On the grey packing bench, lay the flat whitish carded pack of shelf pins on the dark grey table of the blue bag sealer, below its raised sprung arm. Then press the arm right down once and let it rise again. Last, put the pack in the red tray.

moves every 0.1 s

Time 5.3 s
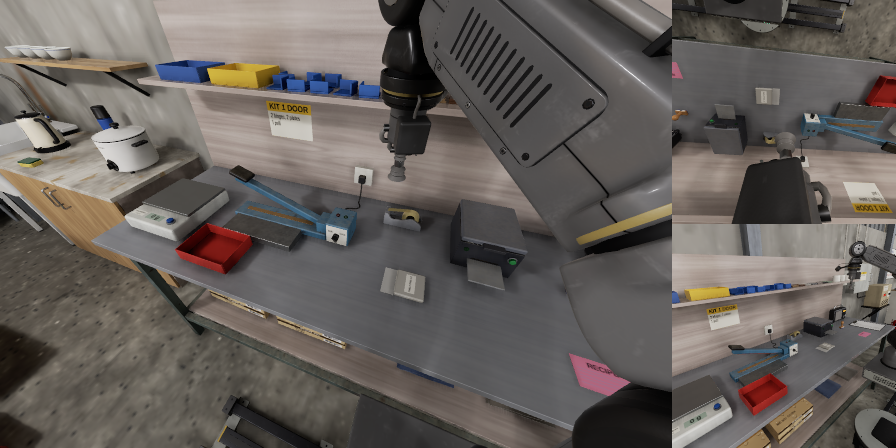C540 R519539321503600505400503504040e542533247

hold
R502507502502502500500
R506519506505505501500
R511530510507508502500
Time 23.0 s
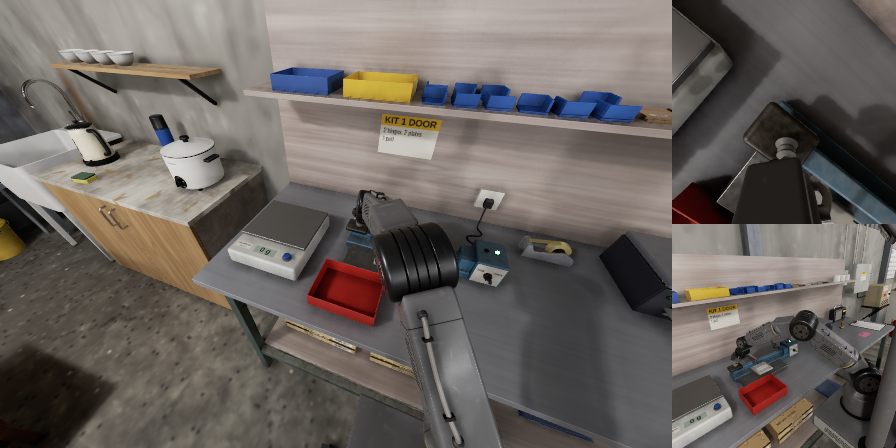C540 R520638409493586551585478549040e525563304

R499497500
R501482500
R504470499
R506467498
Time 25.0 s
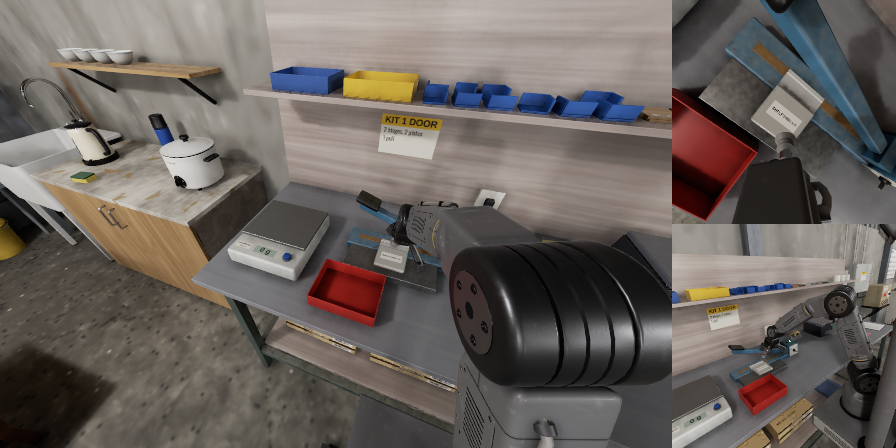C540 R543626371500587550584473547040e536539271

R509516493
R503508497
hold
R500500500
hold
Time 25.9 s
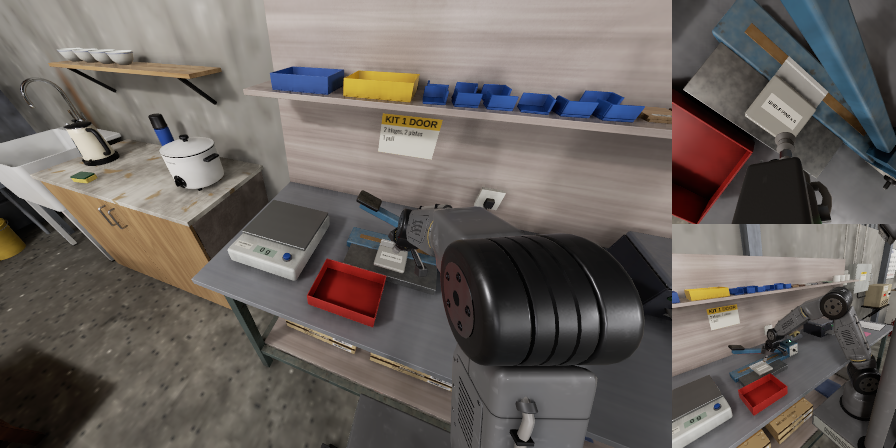C540 R545632371501590543584476549040e535541275

R501515508486500500500
R500516508485500500500
R499517508485500500500
R500518508486500500500
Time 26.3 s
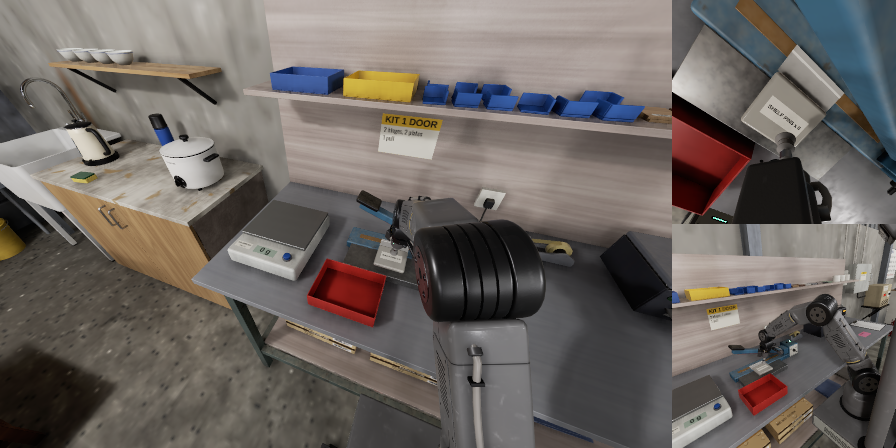C540 R545639375501598521584488553040e533548287

R500517507488500500460
R500515506490500500500
R500514504493500500500
R500513503496500500500
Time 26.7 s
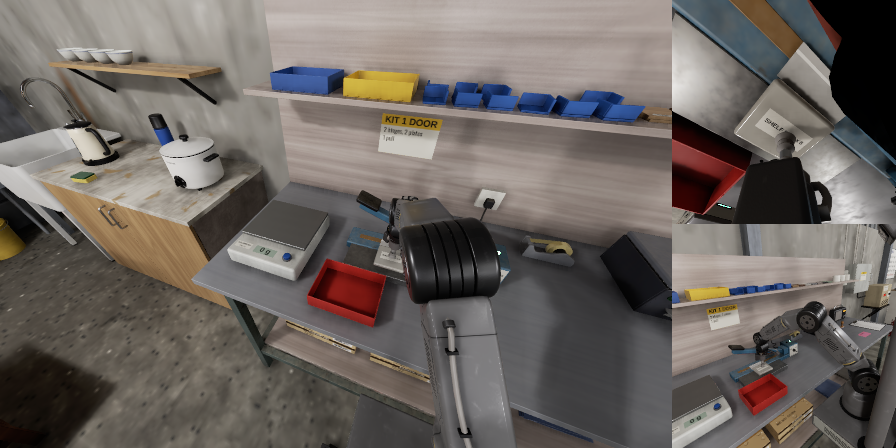C540 R545646377501600508584495554000e532555296

R500511502498500500500
R500507500
R500502500
hold
hold
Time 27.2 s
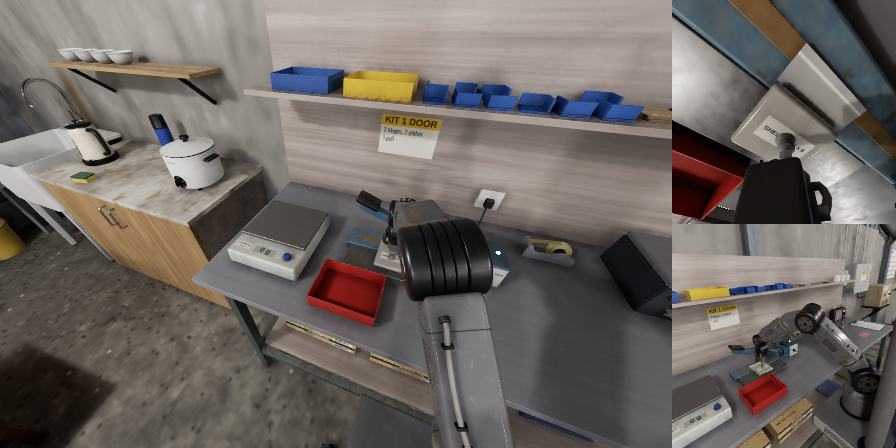C540 R545648377501600506584496554000e532557299

R500492498502500500500
R497482493504500500500
R492474480506500501500e497475469
R486469471508500501500
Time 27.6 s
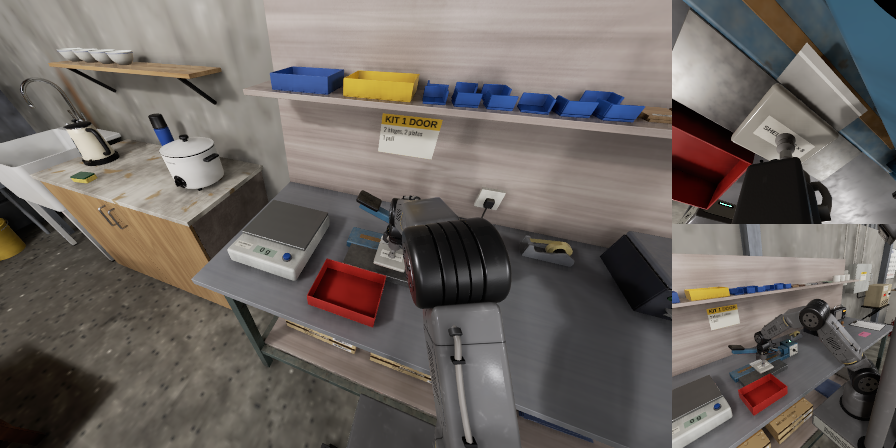C541 R543641373500599512584493554000e531551291

R482463469507500501500
R479458473505500501500
R478457476504503502500
R477459478504507504500
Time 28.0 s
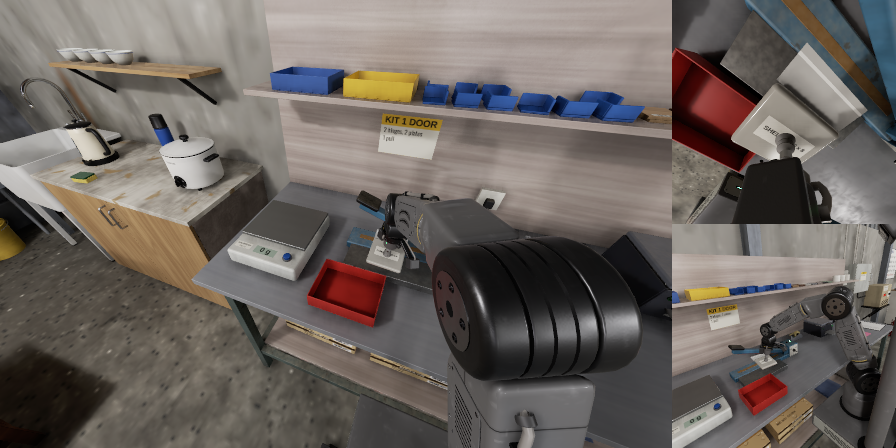C540 R534624361499598522585490551000e533539271

R479469483504511505500
R482479488503515506500
R484487492502517507500
R486491494502517507500
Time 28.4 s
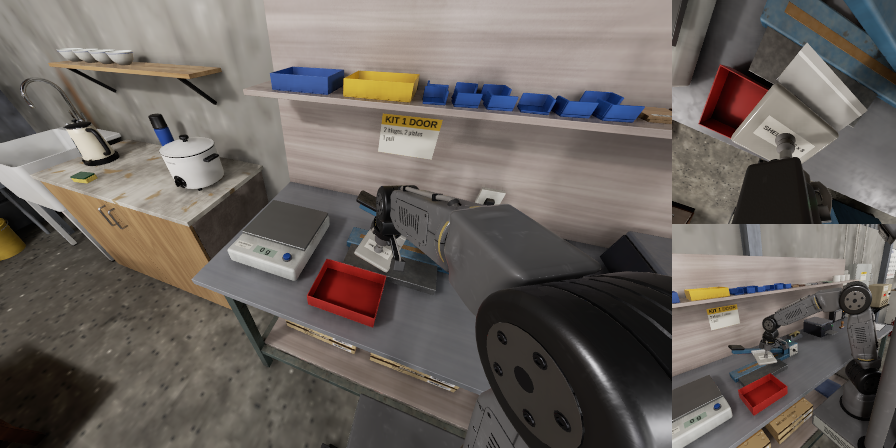C540 R526613355495596527595496532000e537536260

R487494495502517507500
R488496495502517507500
R488498496502517508500
R489498497501517508500
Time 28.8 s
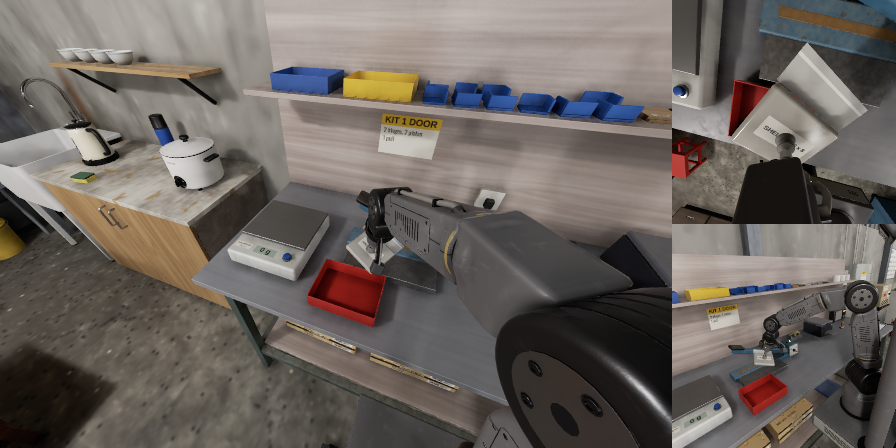C540 R520611353493594532600506506000e538535256

R490499497501517508500
R490500497501517508500
R490500497501516508500
R490500497501516508500
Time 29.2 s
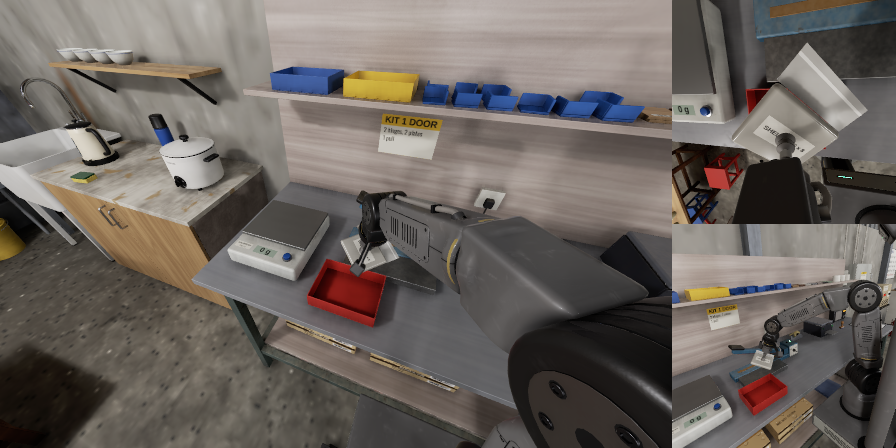C540 R516611351490593536596518481000e539534254

R490500497501516508500
R490500498500516508500
R490500498500517509500
R490501497500517509500
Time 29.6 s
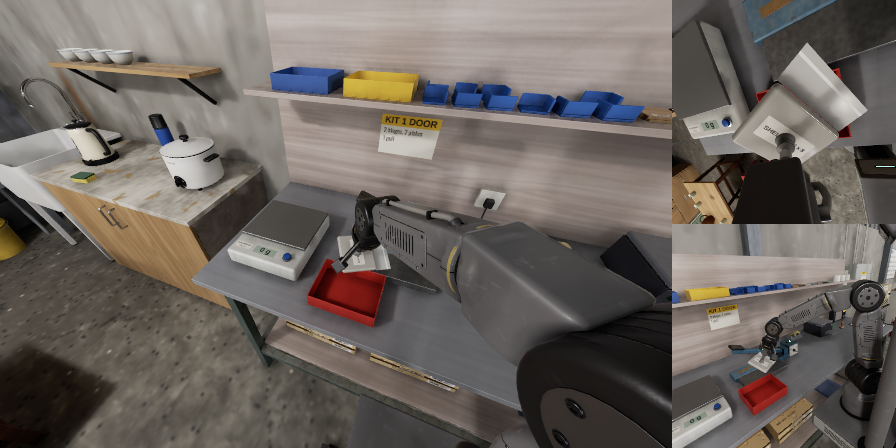C540 R511611350488591539585530457000e539534253

R490500497500516509500
R490500498500516509500
R490500498500516509500
R490500497500515509500
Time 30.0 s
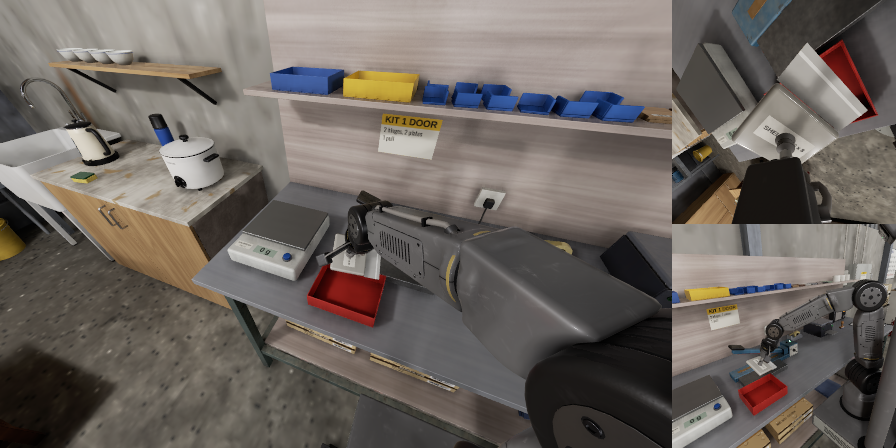C540 R507611349485589542567541438000e540534252

R492500497500513508500
R494500498500511506500
R496500499500507504500
R498500500500503502500
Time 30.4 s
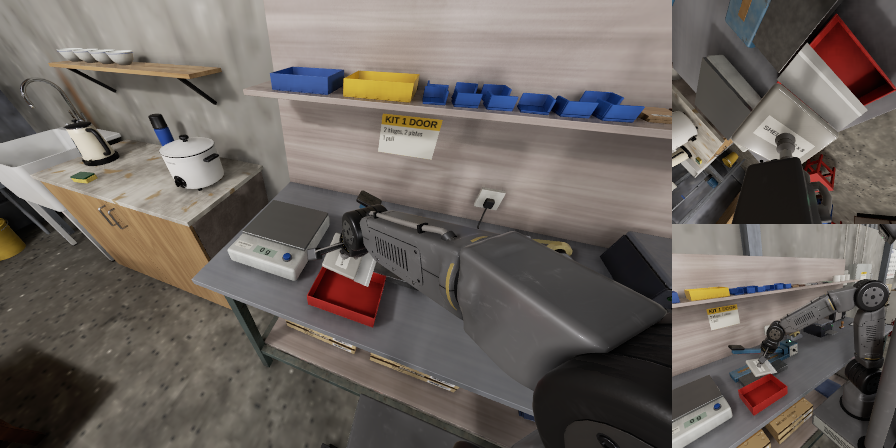C540 R504611349484588545552546428000e540534251

R499500500500501501500
hold
hold
hold
R500509500496500498500
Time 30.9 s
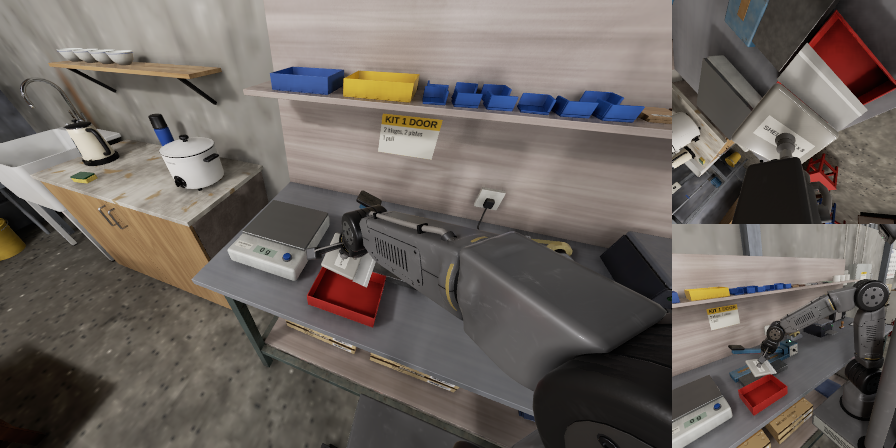C540 R504611349484588545551547428000e540534251

R499519501492500496500
R498527503489500495500
R499533503486501494500
R499535504484501494500e470512531
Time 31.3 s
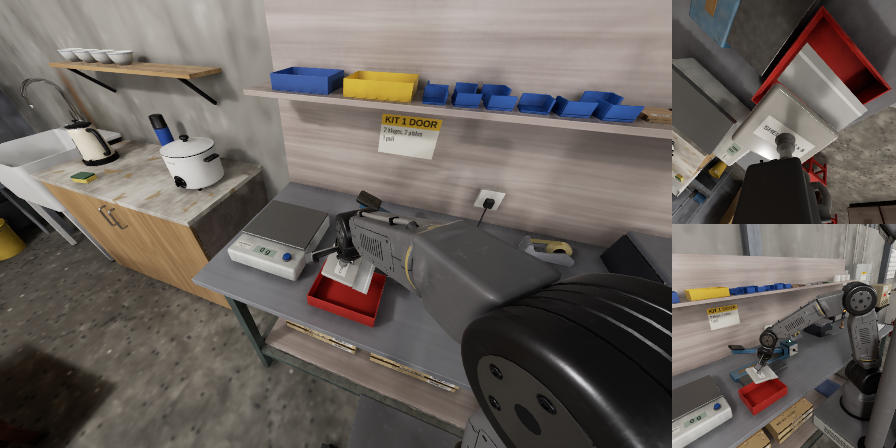C540 R503623349490595530553530421000e532536260

R498536504484500494500
R498537503485500493500
R499538503486500494500
R500537502490500496500
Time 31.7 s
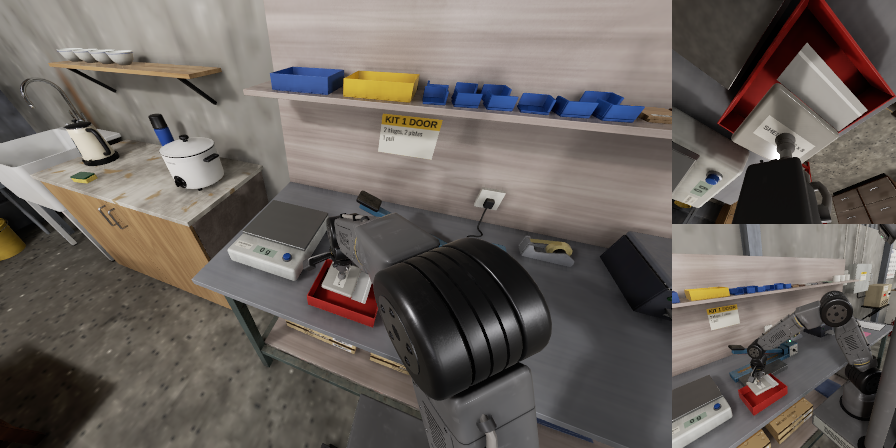C540 R503639351500600507555506417000e520544275

R500534501494500497500
R500527500
R500522500
R500516500
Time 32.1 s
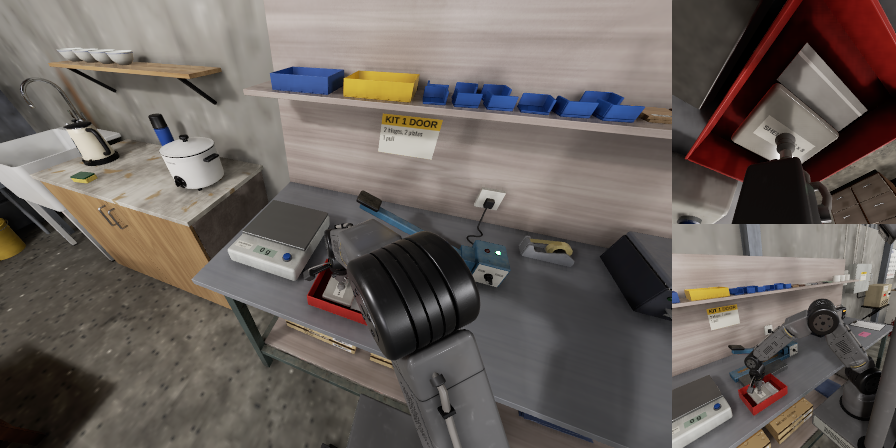C540 R503652351502600501555500416000e515550282

R500511500
R500506500
hold
hold
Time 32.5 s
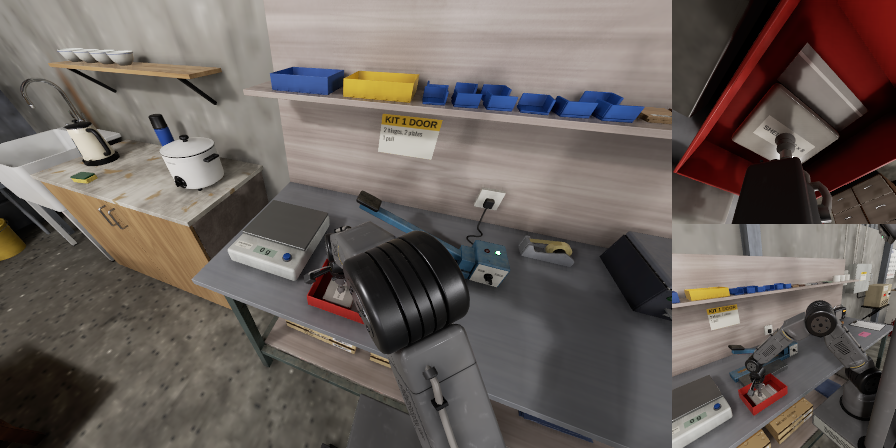C540 R502655351502600501555500416000e515551284

R500502500499500500530
hold
hold
hold
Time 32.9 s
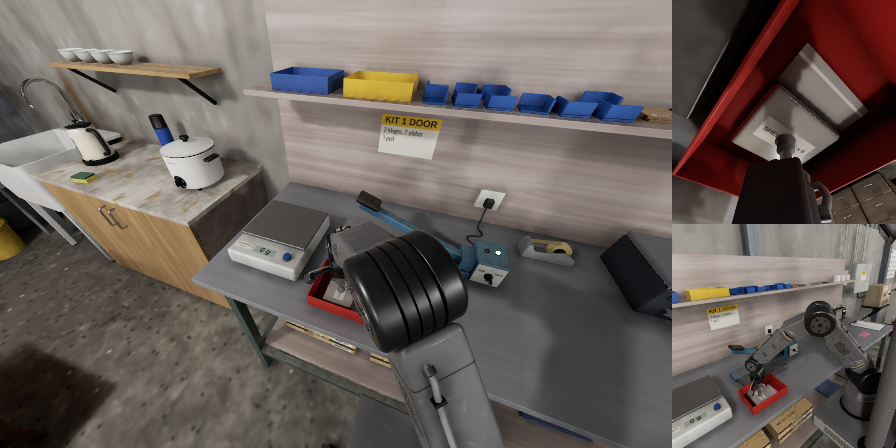C540 R502655351502600501555499416040e515551284

R500500500
hold
R500496500501500500500
R500489500502500501500
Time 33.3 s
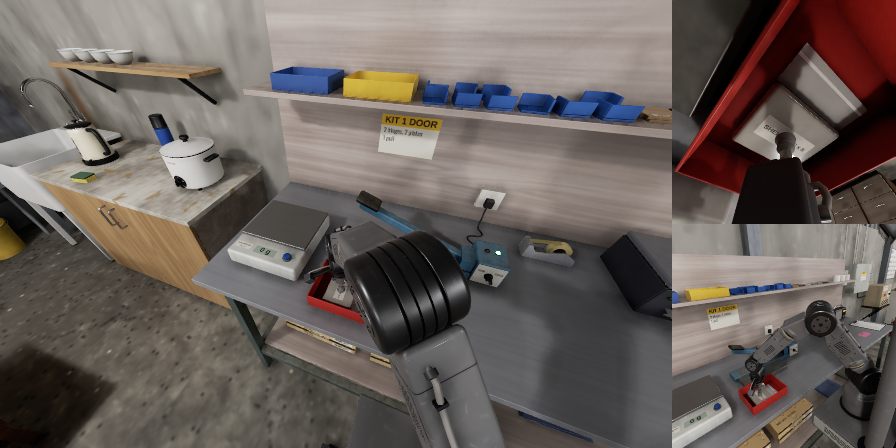C540 R502654351502600502555500416040e515551283

R501479498504500502500
R502467496508500503500
R503462494511500505500
R503463492513500506500
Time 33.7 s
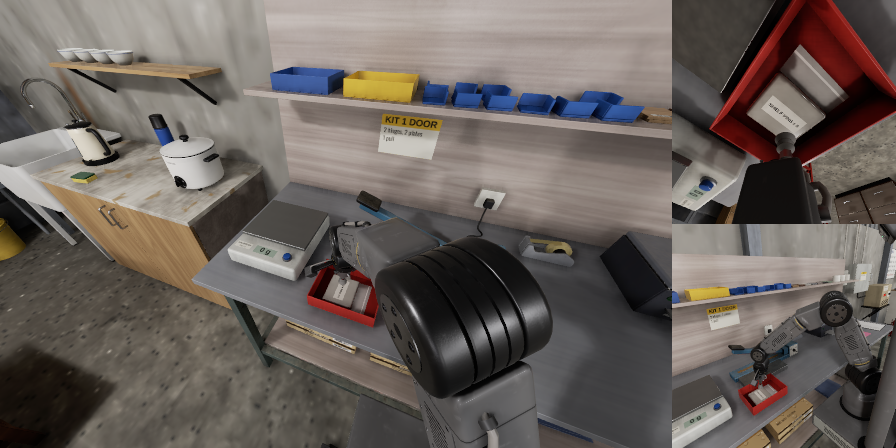C540 R503639349496599515554515417040e521543273

R503466490515500506500
R504469489515500506500
R504472490514500506500
R503476492513500506500
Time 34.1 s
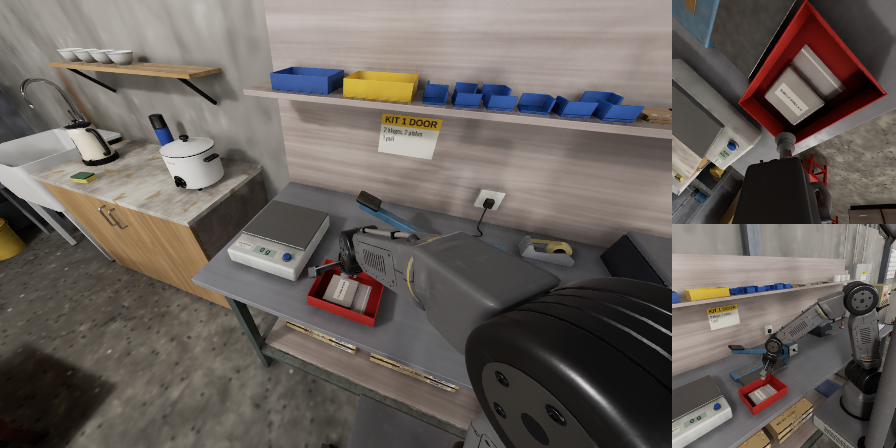C540 R505626345487592537552538423040e534535258

R502481493510500505500
R502487495506500503500
R501494498503500501500
R500498500
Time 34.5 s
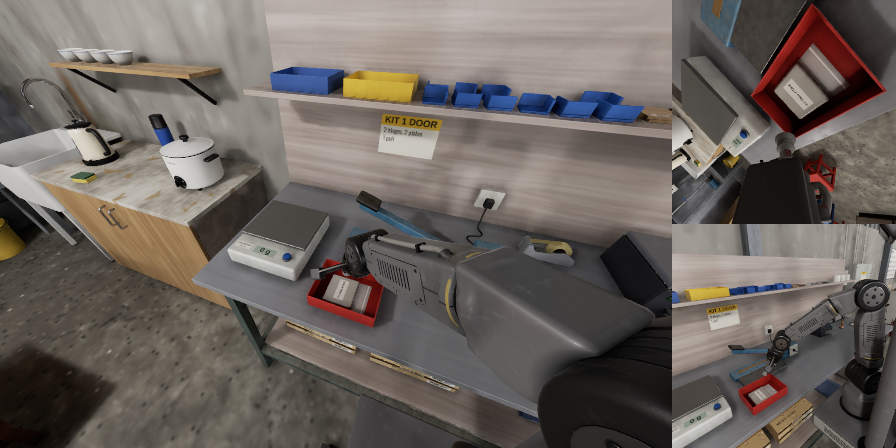C540 R506621343483588545550546427040e540534250

hold
hold
hold
hold
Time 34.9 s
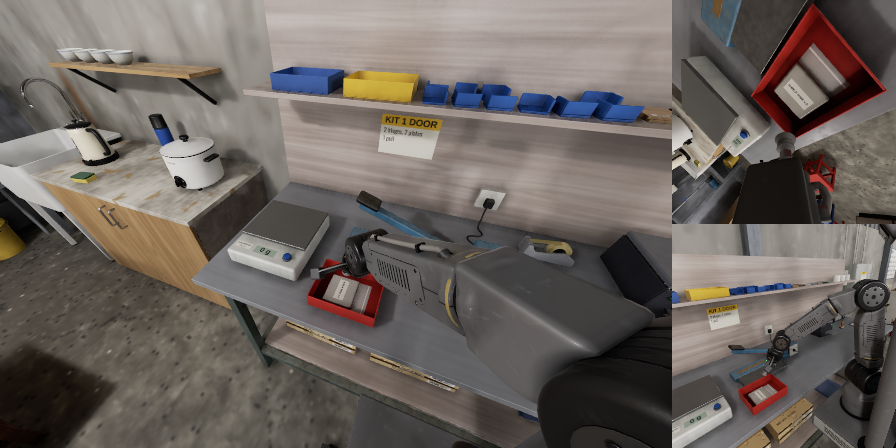C540 R505621343484588544550546427040e540534250

hold
hold
hold
hold
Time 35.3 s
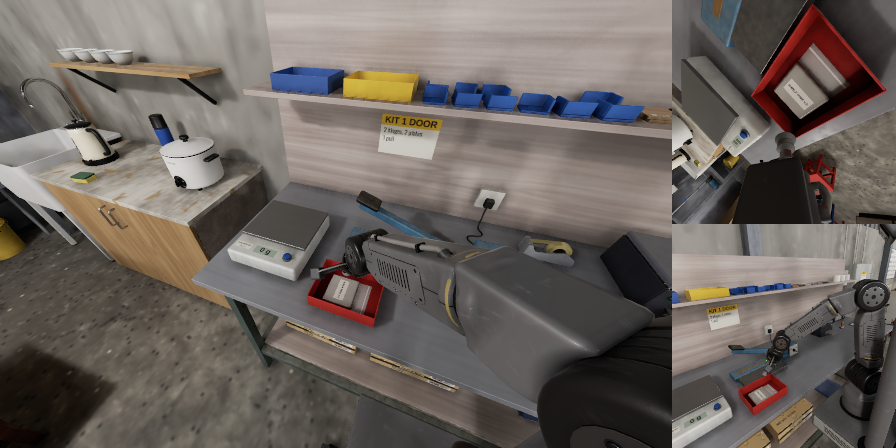C540 R506621343484588544550546427040e540534250

done
